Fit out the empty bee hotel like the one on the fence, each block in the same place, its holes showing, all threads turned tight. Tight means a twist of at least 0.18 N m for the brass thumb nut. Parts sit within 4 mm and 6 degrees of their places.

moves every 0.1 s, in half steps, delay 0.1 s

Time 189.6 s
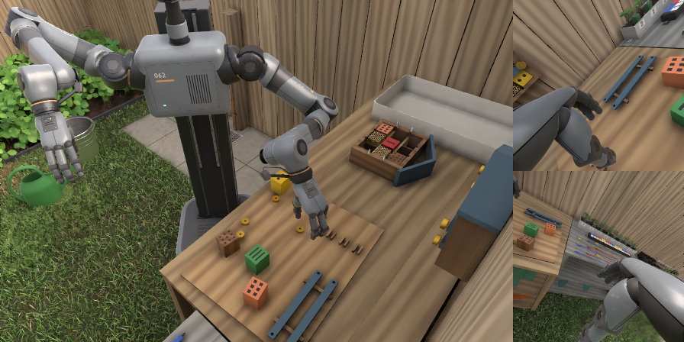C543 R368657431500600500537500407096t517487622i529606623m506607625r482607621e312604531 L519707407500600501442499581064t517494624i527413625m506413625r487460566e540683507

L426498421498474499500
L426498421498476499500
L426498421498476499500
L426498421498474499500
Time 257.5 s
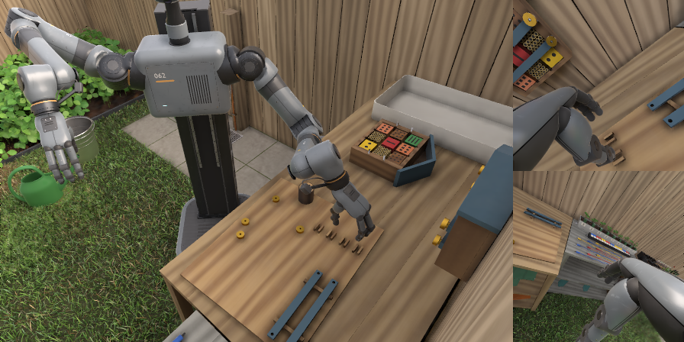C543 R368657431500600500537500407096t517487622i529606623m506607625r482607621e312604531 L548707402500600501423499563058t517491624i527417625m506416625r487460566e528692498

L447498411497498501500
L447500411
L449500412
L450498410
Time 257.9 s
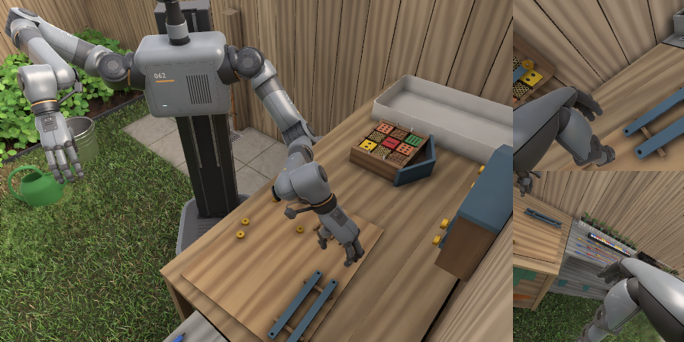C543 R368657431500600500537500407096t517487622i529606623m506607625r482607621e312604531 L537706382500600501422499563058t517491624i527417625m506416625r487460566e519686481

L449506412498498499500
L450522415
L461544432
L478564457497500501500
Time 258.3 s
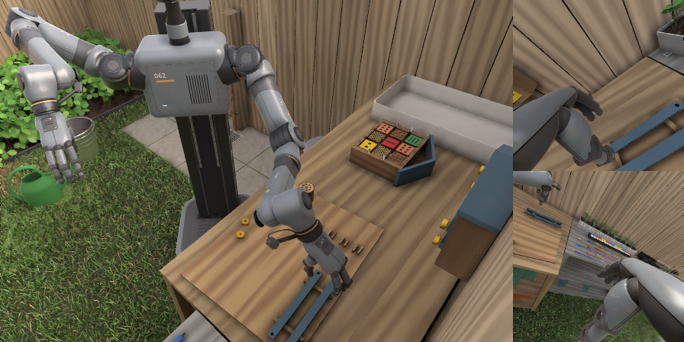C543 R368657431500600500537500407096t517487622i529606623m506607625r482607621e312604531 L526710363500600501422500562058t517491624i527417625m506416625r487460566e507676467

L491572479
L498564495
L502544501
hold
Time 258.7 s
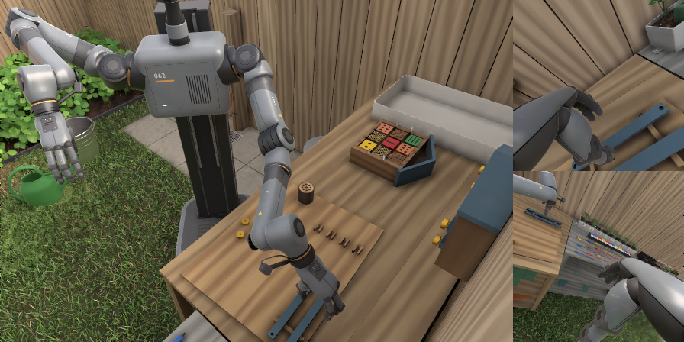C543 R368657431500600500537500407096t517487622i529606623m506607625r482607621e312604531 L524723359500600501422500563058t517491624i527417625m506416625r487460566e502676465

L499504502
hold
hold
Lt500495500i500504500m500506500
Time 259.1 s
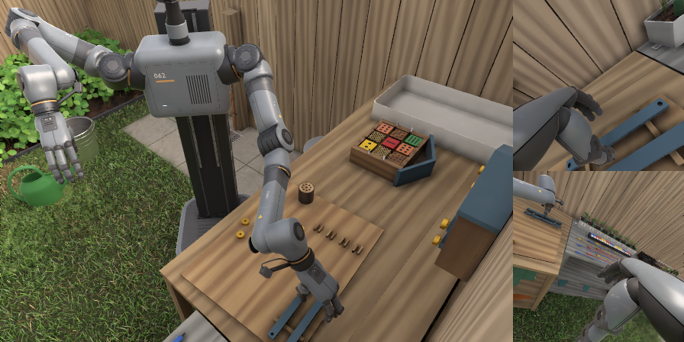C543 R368657431500600500537500407096t517487622i529606623m506607625r482607621e312604531 L524724359500600500422500562058t517491624i527417625m506416625r487460566e502676466

Lt500489500i499510500m500511500
Lt500489500i499511500m500511500
Lt500495500i499506500m500506500
Lt500497500i500504500m500503500
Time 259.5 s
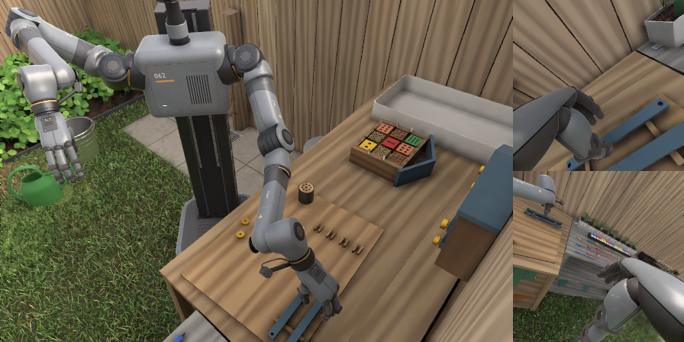C543 R368657431500600500537500407096t517487622i529606623m506607625r482607621e312604531 L524724359500600500422500562036t517480624i526427625m506428625r487460566e502676466

Lt500499499i500503499m500502499
Lt500490498i499507498m500506498r500500498
Lt500499500i500501500m500501500r500500501
Lt500493499i500503499m500503499r500500499
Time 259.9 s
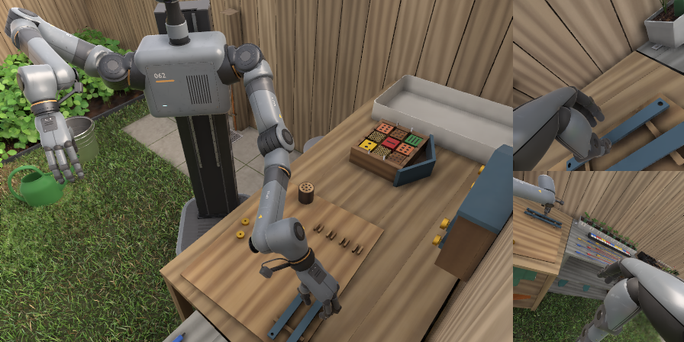C543 R368657431500600500537500407096t517487622i529606623m506607625r482607621e312604531 L524724359500600500422500562026t517475623i525432624m506432624r487460566e502676466

Lt500503501i500497501m500497501r500500501
L499504502
L495514506
L493522510500502500500i500499500
L494524508
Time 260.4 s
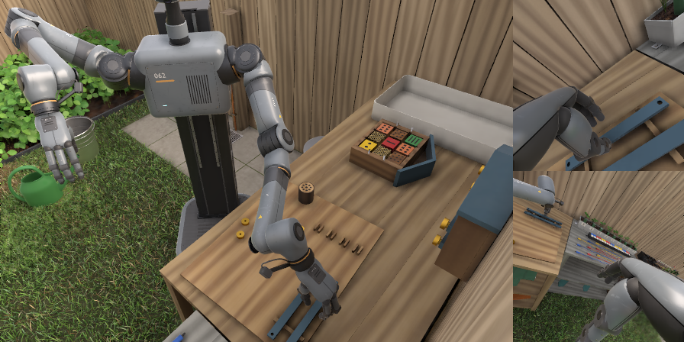C543 R368657431500600500537500407096t517487622i529606623m506607625r482607621e312604531 L523726360500600500422500563031t517477624i526429625m506429625r487460566e502678467

L497524505
L499522502
L500518500
hold
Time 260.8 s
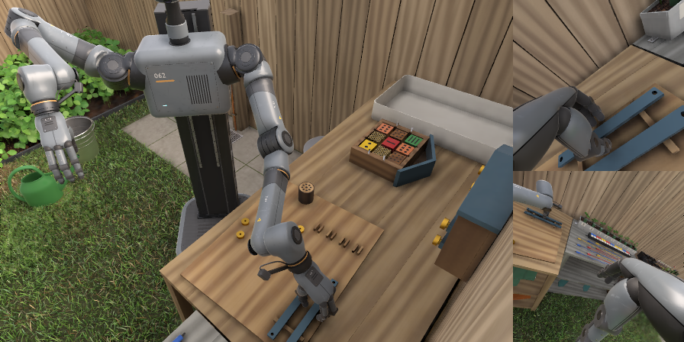C543 R368657431500600500537500407096t517487622i529606623m506607625r482607621e312604531 L522731361500600500422500563032t517478624i526429625m506429625r487460566e502679467

hold
hold
hold
Lt500494500i499505500m500505500
hold
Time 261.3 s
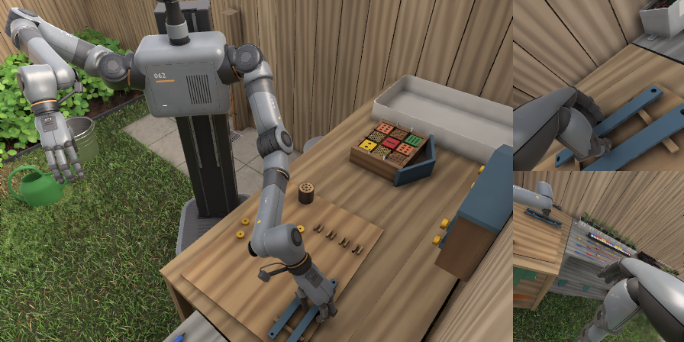C543 R368657431500600500537500407096t517487622i529606623m506607625r482607621e312604531 L522732361500600500422500563030t517476624i526430625m506430625r487460566e502679467

Lt500494500i499506500m500505500
Lt500495500i499506500m500505500
Lt500496500i499506500m500505500
Lt499500500i500502500m500505500
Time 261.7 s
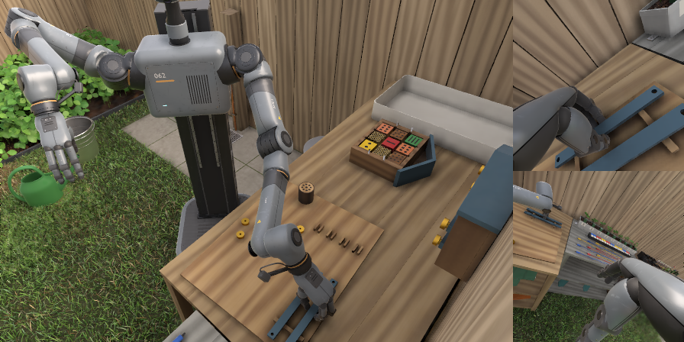C543 R368657431500600500537500407096t517487622i529606623m506607625r482607621e312604531 L522732361500600500422500563018t517471624i525437625m506436625r487460566e502679467

Lt500496499i500503499m500502499
Lt501487496i499506498m500504498r500500498
Lt502479493i499510497m500507496r500500497
Lt502478492i499511496m500509496
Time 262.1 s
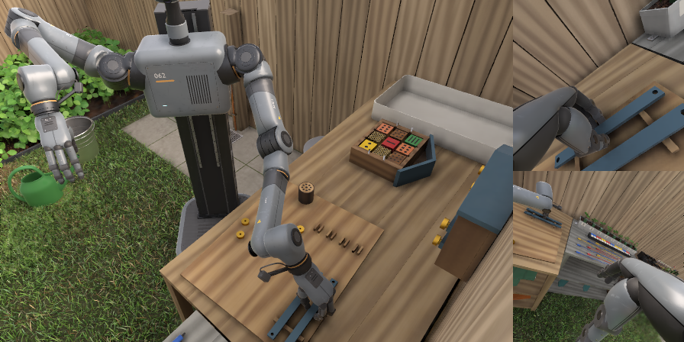C543 R368657431500600500537500407096t517487622i529606623m506607625r482607621e312604531 L522732361500600500422500563015t517469623i525438625m506437625r487460565e502679467

Li499512496m500510496r500500497
Lt503480493r500500497
hold
Lr500500497
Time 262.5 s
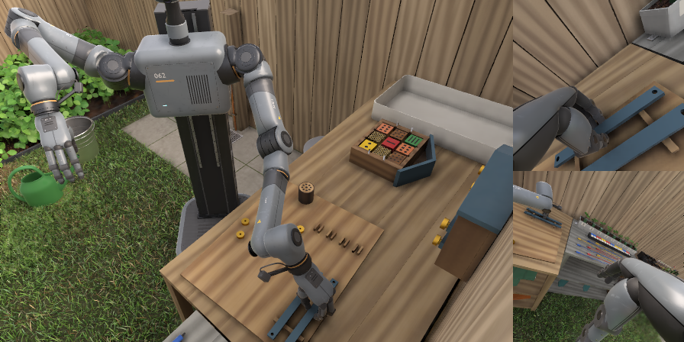C543 R368657431500600500537500407096t517487622i529606623m506607625r482607621e312604531 L522732361500600500422500563015t517469623i525438625m506438624r487460561e502679467

hold
L500490500
L500474500r500499498e514496503
L500454500e520492501
